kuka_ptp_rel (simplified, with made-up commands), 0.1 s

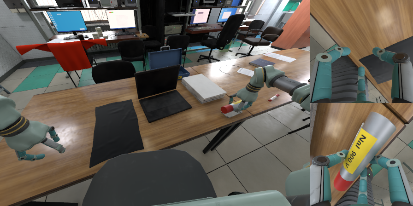R joints 89 66 -97 66 -118 99 -47, 494 -575 810, 0 0 -100, -96 -26 0, 42, tips 0 -40 147, 16 17 143, -17 17 143. L joints 87 83 -79 136 -125 118 24, 308 374 888, 0 1 -100, 98 20 0, 59, tips 0 38 146, 33 -19 146, -33 -19 146. Torso joints 265. Base. Head -6 45. Camera 106 -10 1303, 70 -7 -71, -10 -99 0

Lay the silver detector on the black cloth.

R: PTP_REL {A1 0.74, A2 0.26, A3 0.32, A4 4.72, A5 -0.92, A6 1.21, A7 3.90}
R: GRIP(24.2)
L: GRIP(59.8)
